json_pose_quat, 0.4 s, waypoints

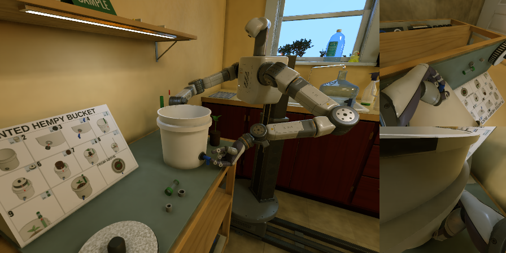R 602 233 73, -24 46 -86, 89 46 0, 58, tips 12 -3 124, 14 97 125, 6 44 74, -10 40 66, -21 39 59. L 453 436 78, 99 -1 13, -13 -15 98, 9, tips 15 -29 124, 15 -63 125, 7 -44 74, -10 -40 66, -22 -39 59. Base. Camera 682 1088 456, -18 -92 -34, -98 19 1
{"right": {"position": [0.602, 0.233, 0.073], "rotation": [0.229, -0.499, -0.825, -0.138], "gripper": 0.058, "thumb": [0.012, -0.003, 0.124], "index": [0.014, 0.097, 0.125], "middle": [0.006, 0.044, 0.074], "ring": [-0.010, 0.040, 0.066], "little": [-0.021, 0.039, 0.059]}, "left": {"position": [0.453, 0.436, 0.078], "rotation": [0.490, 0.503, 0.427, 0.569], "gripper": 0.009, "thumb": [0.015, -0.029, 0.124], "index": [0.015, -0.063, 0.125], "middle": [0.007, -0.044, 0.074], "ring": [-0.010, -0.040, 0.066], "little": [-0.022, -0.039, 0.059]}, "base": [0.000, 0.000, 0.000]}

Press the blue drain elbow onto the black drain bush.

{"right": {"position": [0.589, 0.248, 0.075], "rotation": [0.242, -0.488, -0.826, -0.143], "gripper": 0.043, "thumb": [0.039, 0.012, 0.124], "index": [0.023, 0.075, 0.127]}, "left": {"position": [0.458, 0.428, 0.084], "rotation": [0.513, 0.497, 0.418, 0.561], "gripper": 0.014, "index": [0.007, -0.072, 0.126], "middle": [0.006, -0.044, 0.074], "little": [-0.021, -0.039, 0.059]}}
